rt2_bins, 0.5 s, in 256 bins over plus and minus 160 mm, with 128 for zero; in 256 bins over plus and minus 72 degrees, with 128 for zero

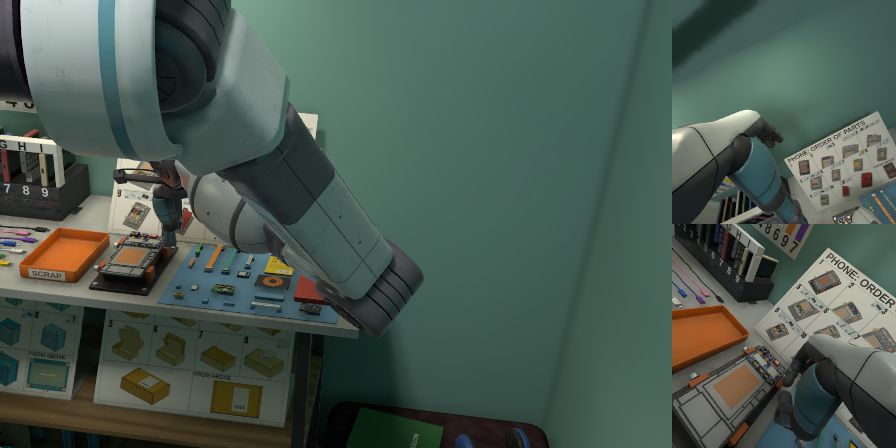R 639 -69 53, 1 -2 -100, 97 24 0, 0, tips 25 43 134, 27 73 136, 9 54 93. L 726 -4 509, 0 -1 -100, -100 0 0, 119, tips 22 14 152, 30 -130 154, 6 -130 154. Camera -634 -375 707, 91 -1 -42, 2 -100 7

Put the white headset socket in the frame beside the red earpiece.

0 90 94 127 127 128 203 255 128 128 128 128 128 128 128 128 128 128 128 128 128 128 128 0 128 128 128 128 128 128 128 128 128
